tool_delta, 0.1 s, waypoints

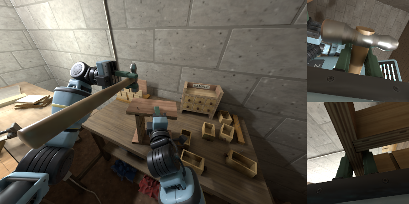R 14 290 349, -6 -1 100, -4 100 1, 18. L -65 136 320, 95 0 -32, 3 -100 7, 24. Base. Head -4 35. Camera 1330, 0 57 82, 100 0 0

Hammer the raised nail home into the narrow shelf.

R499501500500500500482 L504450499499500499476 B500500500 E501500
